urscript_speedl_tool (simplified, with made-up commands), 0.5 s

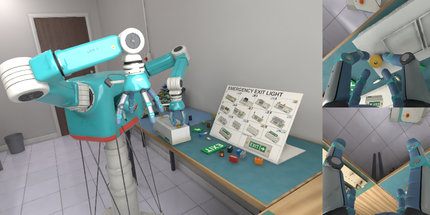R -82 174 626, 1 100 1, 85 -1 53, 126, tips 0 -73 123, 72 0 123, 0 72 123, -72 0 123. L 51 375 1108, 0 100 1, -60 -1 80, 36, tips 0 24 123, 25 0 123, 0 -25 123, -24 0 123. Base. Camera 486, -3 25 97, 99 11 0

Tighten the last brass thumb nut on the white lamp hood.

right: speedl(in_tool([0.000, 0.000, 0.000, 0.00, 0.00, 0.00]), a=5)
right: rq_move(0)
right: set_thumb([0.000, 0.000, 0.000])
right: set_index([0.000, 0.000, 0.000])
right: set_middle([0.000, 0.000, 0.000])
right: set_ring([0.000, 0.000, 0.000])
left: speedl(in_tool([0.000, 0.000, 0.025, 0.01, 0.01, -1.31]), a=5)
left: rq_move(184)
left: set_thumb([0.000, 0.000, 0.000])
left: set_index([0.000, 0.000, 0.000])
left: set_middle([0.000, 0.000, 0.000])
left: set_ring([0.000, 0.000, 0.000])
set_base([0.000, 0.000, 0.000])
